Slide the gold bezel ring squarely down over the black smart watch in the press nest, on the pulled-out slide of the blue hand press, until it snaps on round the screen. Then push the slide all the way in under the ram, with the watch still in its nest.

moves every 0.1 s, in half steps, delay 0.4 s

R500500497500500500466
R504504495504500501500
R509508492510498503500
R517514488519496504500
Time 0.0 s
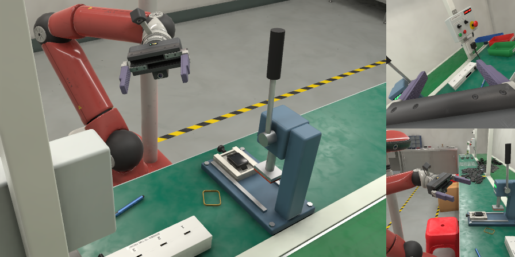C534 R486603436502507400403525500110e411619534

R524520485527496508500
R529526484533494509500
R532528484537492510500
R532528484537492510500
R532528484536494509500
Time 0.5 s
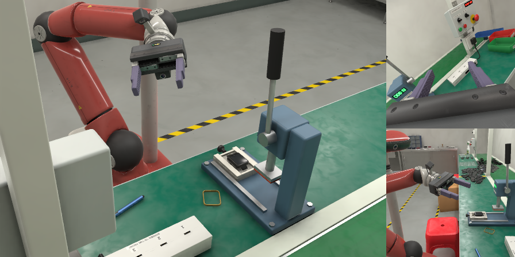C534 R488605434503517401403523501076e411617531

R531528486536494509500
R531530486537494510500
R531530486537494510500
R530530487537494510500
R530532487536492509500
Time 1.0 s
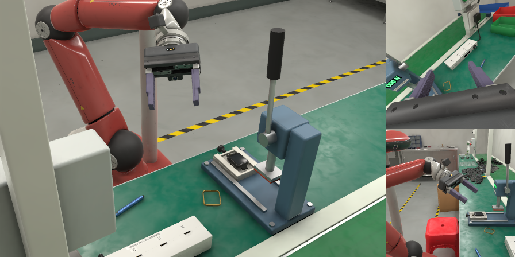C534 R497612431506548412401514501076e417609520

R530532487536492509500
R528532489536494509500
R527532490534494508500
R522528491528494506500
R515520494521496506500
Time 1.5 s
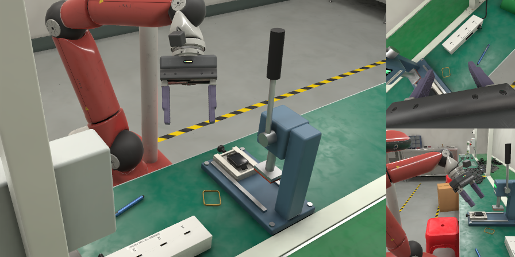C534 R505620428505574433400505498076e428602508

R507512498512498504500
hold
hold
hold
hold
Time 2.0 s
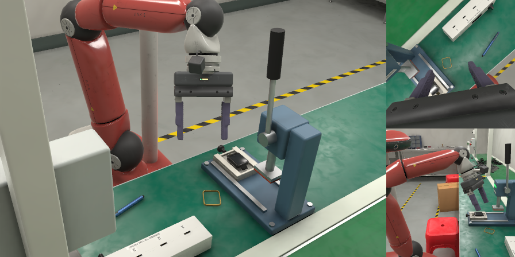C534 R511627426503589454400500494076e439597500

hold
R497500498
hold
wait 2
R501512496500500500474
R506528489
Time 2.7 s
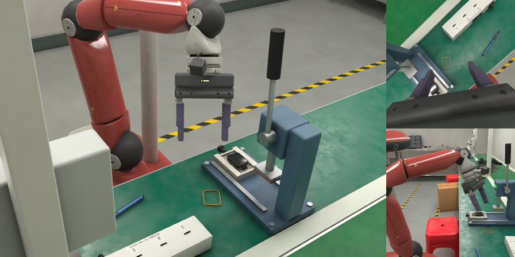C534 R511628425503589455400500494076e440597500

R512546484
R516558479500502500500
R518572476
R520580473
R517576478
R512566484
